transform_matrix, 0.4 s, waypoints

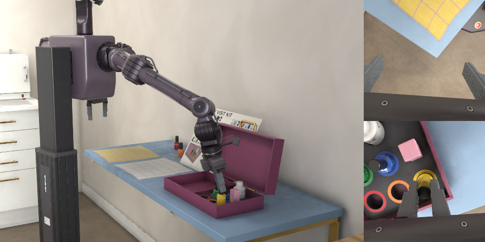R 48 -799 95, 22 -14 -96, -53 -85 0, 16. L 296 269 181, 0 0 -100, -96 -27 0, 110. Base. Camera -1158 -1817 607, 70 70 -18, 71 -71 0
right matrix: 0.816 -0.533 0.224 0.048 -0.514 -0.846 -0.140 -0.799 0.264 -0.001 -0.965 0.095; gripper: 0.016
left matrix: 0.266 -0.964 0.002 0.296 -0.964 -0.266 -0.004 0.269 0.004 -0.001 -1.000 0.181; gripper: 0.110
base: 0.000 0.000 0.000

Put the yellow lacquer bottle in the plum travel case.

right matrix: 0.816 -0.533 0.223 0.048 -0.514 -0.846 -0.140 -0.799 0.263 -0.001 -0.965 0.070; gripper: 0.001
left matrix: 0.265 -0.964 0.002 0.296 -0.964 -0.265 -0.003 0.269 0.004 -0.001 -1.000 0.181
